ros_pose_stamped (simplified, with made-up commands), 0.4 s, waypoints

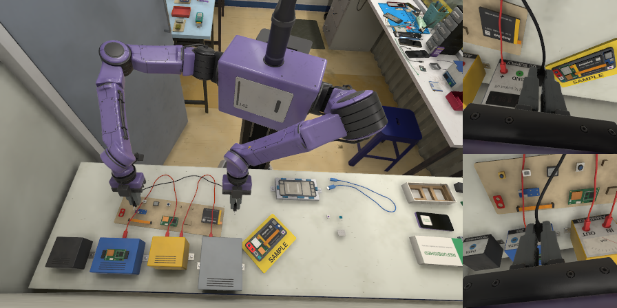R 568 -296 143, 28 10 -96, -35 94 0, 11. L 445 39 141, 36 14 -92, -35 94 0, 11. Base. Camera 708 92 931, -49 -16 -86, -37 93 4
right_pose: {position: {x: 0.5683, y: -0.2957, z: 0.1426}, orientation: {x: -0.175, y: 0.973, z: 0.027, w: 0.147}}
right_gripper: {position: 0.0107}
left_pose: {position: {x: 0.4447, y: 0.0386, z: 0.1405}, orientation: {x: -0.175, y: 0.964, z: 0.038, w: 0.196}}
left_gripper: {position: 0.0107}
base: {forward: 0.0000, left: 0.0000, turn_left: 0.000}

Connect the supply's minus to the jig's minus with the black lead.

right_pose: {position: {x: 0.6184, y: -0.2760, z: 0.0894}, orientation: {x: -0.175, y: 0.973, z: 0.027, w: 0.151}}
right_gripper: {position: 0.0000}
left_pose: {position: {x: 0.4916, y: 0.0570, z: 0.0888}, orientation: {x: -0.174, y: 0.964, z: 0.037, w: 0.198}}
left_gripper: {position: 0.0000}
